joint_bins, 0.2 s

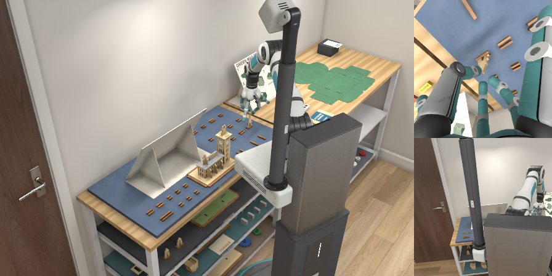R joints 22 54 78 0 48 -40, 653 -241 127, 1 0 -100, 95 30 1, 19, tips 0 -18 146, 110 -36 132, 10 15 147, -10 14 147, -113 -36 129. Torso joints 794. Base. Camera -1023 1081 1461, 69 -43 -58, -54 -84 -1

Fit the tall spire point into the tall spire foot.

128 128 129 128 128 128 31 128 128 128 128 128 128 128 128 128 128 128 128 128 128 128 128 128 128 128
